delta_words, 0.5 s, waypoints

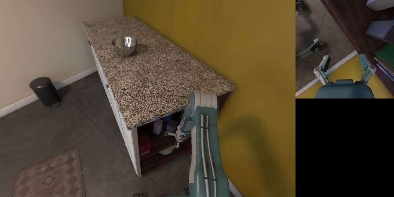R 207 913 504, -5 98 20, 14 -19 97, 70. Base. Camera 1067, 0 70 72, 100 0 0

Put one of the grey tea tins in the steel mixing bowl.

R left 23 down 16 away 78 tipaway 4 cw 10 tipleft 32
